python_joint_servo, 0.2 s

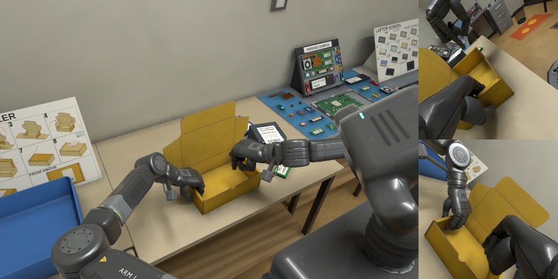R joints 71 45 -75 129 26 -68 61, 479 -71 916, 32 12 -94, 85 40 34, 0, tips 21 44 80, 18 47 124, 6 43 75, -10 40 66, -22 39 59. L joints 79 34 -88 80 114 -55 -60, 509 64 807, 0 -9 -100, 4 100 -9, 4, tips 17 -39 123, 22 -58 126, 4 -57 126, -12 -56 121, -28 -56 109. Torso joints 241. Base. Camera -29 321 1566, 66 -38 -65, -48 -88 2
right.servo_j([1.247, 0.788, -1.309, 2.245, 0.461, -1.186, 1.066])
right.gripper.move(0.000)
right.move_thumb(0.021, 0.044, 0.080)
right.move_index(0.018, 0.047, 0.124)
right.move_middle(0.006, 0.043, 0.075)
right.move_ring(-0.010, 0.040, 0.066)
right.move_little(-0.022, 0.039, 0.059)
left.servo_j([1.386, 0.589, -1.532, 1.397, 1.986, -0.957, -1.041])
left.gripper.move(0.004)
left.move_thumb(0.017, -0.039, 0.123)
left.move_index(0.022, -0.058, 0.126)
left.move_middle(0.004, -0.057, 0.126)
left.move_ring(-0.012, -0.056, 0.121)
left.move_little(-0.028, -0.056, 0.109)
torso.move(0.241)
base.move(0.000, 0.000, 0.000)

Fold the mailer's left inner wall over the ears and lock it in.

right.servo_j([1.334, 0.855, -1.287, 2.186, 0.746, -1.124, 0.894])
right.gripper.move(0.001)
right.move_index(0.018, 0.048, 0.125)
right.move_middle(0.006, 0.044, 0.075)
right.move_ring(-0.010, 0.040, 0.067)
left.servo_j([1.368, 0.652, -1.507, 1.413, 2.003, -0.993, -1.096])
left.gripper.move(0.000)
left.move_thumb(0.019, -0.058, 0.115)
left.move_index(0.019, -0.041, 0.119)
left.move_middle(0.004, -0.051, 0.123)
left.move_ring(-0.012, -0.055, 0.121)
left.move_little(-0.028, -0.054, 0.109)
